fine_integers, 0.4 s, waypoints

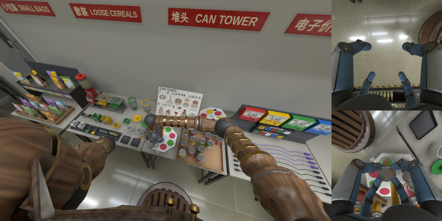R 471 198 97, 0 0 -100, 100 2 0, 45, tips 0 -32 177, 32 0 177, 0 33 177, -32 0 177. L 79 782 26, 0 0 -100, 64 -77 0, 120, tips 0 70 179, 69 0 179, 0 -69 179, -69 0 179. Base. Camera 110 22 934, 63 15 -76, 23 -97 0
47084,19843,9700,21976,22438,-78,4515,0,-3215,17737,3239,-27,17716,-18,3260,17693,-3234,32,17732,7928,78204,2637,29493,10735,-52,12003,0,7019,17912,6944,1,17904,0,-6944,17905,-6942,2,17904,0,0,0

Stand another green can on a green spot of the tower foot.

47244,19726,9965,22011,22385,-69,4836,0,-3436,17763,3367,-39,17725,-3,3480,17703,-3348,25,17739,7941,78190,2673,29496,10735,-51,12062,0,7004,17911,6983,1,17907,0,-6979,17908,-6980,2,17907,-4,11,2
